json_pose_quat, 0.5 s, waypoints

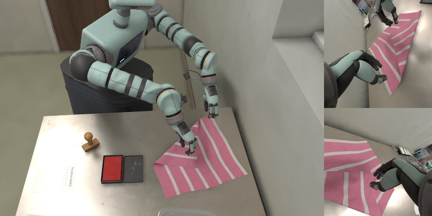R 654 -351 907, -2 0 -100, 94 -33 -2, 17, tips 13 24 104, 18 54 106, 3 54 105. L 647 -154 906, 0 -1 -100, -77 64 -1, 24, tips 13 -21 105, 18 -57 105, 4 -58 105. Camera 926 -947 1761, -37 60 -71, 85 53 0
{"right": {"position": [0.654, -0.351, 0.907], "rotation": [0.009, -0.816, -0.578, 0.009], "gripper": 0.017, "thumb": [0.013, 0.024, 0.104], "index": [0.018, 0.054, 0.106], "middle": [0.003, 0.054, 0.105]}, "left": {"position": [0.647, -0.154, 0.906], "rotation": [0.005, 0.423, -0.906, 0.006], "gripper": 0.024, "thumb": [0.013, -0.021, 0.105], "index": [0.018, -0.057, 0.105], "middle": [0.004, -0.058, 0.105]}}

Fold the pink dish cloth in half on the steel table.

{"right": {"position": [0.652, -0.350, 0.896], "rotation": [0.006, -0.816, -0.578, 0.006], "gripper": 0.018, "thumb": [0.013, 0.024, 0.105], "middle": [0.004, 0.055, 0.105]}, "left": {"position": [0.646, -0.154, 0.894], "rotation": [-0.002, 0.423, -0.906, 0.008], "index": [0.018, -0.058, 0.105], "middle": [0.004, -0.057, 0.104]}}
